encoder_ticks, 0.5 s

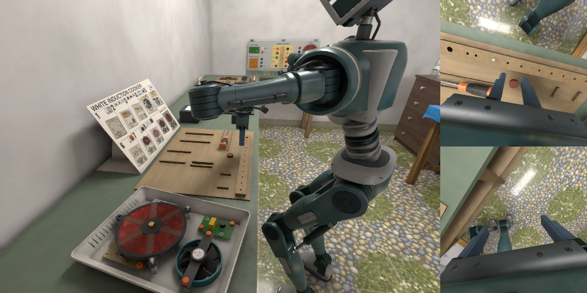R joints 113 66 -119 122 -86 79 -127, 377 -282 922, 0 0 -100, 0 -100 0, 110. L joints 81 56 -96 130 -103 84 111, 332 192 860, 0 1 -100, -57 82 1, 33. Torso joints 365. Base. Camera -173 859 1275, 61 -64 -47, -73 -68 -1
3331,2803,699,3434,1066,2944,602,110,2967,2681,958,3529,879,3000,3306,33,365,0,0,2048

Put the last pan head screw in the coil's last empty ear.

3332,2804,700,3434,1068,2945,600,110,2937,2541,954,3443,857,2992,3354,33,364,0,0,2048
